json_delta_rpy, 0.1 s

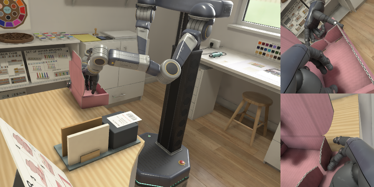R 532 -133 843, 6 82 -57, 100 -7 0, 96, tips 13 -18 121, 20 129 111, 4 63 125, -9 33 68, -19 34 63. L 563 19 893, 4 -1 -100, 12 99 0, 29, tips 15 -25 124, 24 -69 125, 6 -69 125, -10 -40 66, -22 -39 59. Base. Camera 1049 943 1389, -59 -68 -43, -78 61 10

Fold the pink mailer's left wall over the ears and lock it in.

{"right": {"position": {"x": -0.4, "y": 0.0, "z": 0.2}}, "left": {"position": {"x": 0.1, "y": 14.3, "z": 4.1}, "rotation": {"roll": -0.7, "pitch": -0.2, "yaw": -0.5}, "grip": 0.17, "thumb": {"thumb_x": 1.2, "thumb_y": -7.6, "thumb_z": -2.9}, "index": {"index_x": -1.2, "index_y": 1.9, "index_z": -1.6}, "middle": {"middle_x": 0.0, "middle_y": 1.9, "middle_z": -1.8}, "little": {"little_x": -1.1, "little_y": 0.0, "little_z": -1.5}}}
